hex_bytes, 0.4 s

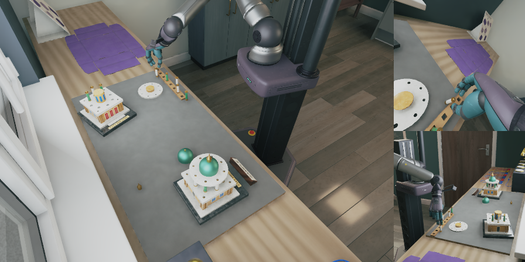R -203 711 1121, 0 100 0, -82 0 57, 25, tips 15 27 125, 24 67 126, 6 66 125, -10 40 66, -21 39 59. Base. Camera 798, 0 73 69, 100 1 0

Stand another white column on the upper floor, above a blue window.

7FF7F7960800800800E7680186F8007FF78780180079B7FF800800800800800800800800800
